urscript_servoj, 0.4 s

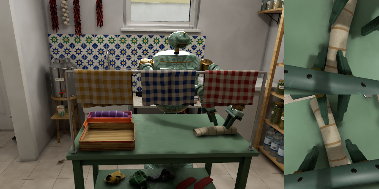R joints 81 -8 -75 59 91 -85 0, 555 151 77, 17 36 -92, 99 -6 16, 66. L joints 76 39 -66 73 121 -100 -31, 580 223 62, -1 -37 -93, -100 0 1, 25. Torso joints 300. Base. Camera 1637 -348 596, -95 5 -30, 5 100 2
servoj([1.4103, -0.1436, -1.3036, 1.0266, 1.5828, -1.4884, 0.0002]) # right
rq_move(101) # right
servoj([1.3245, 0.6828, -1.1537, 1.2701, 2.1053, -1.7415, -0.5346]) # left
rq_move(197) # left
set_torso([0.300])
set_base([0.000, 0.000, 0.0000])

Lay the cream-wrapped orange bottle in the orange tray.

servoj([1.3791, -0.1794, -1.3049, 0.9414, 1.5542, -1.4383, -0.0887]) # right
servoj([1.3204, 0.6820, -1.1538, 1.2702, 2.1012, -1.7370, -0.5375]) # left
set_base([0.000, 0.000, 0.0001])
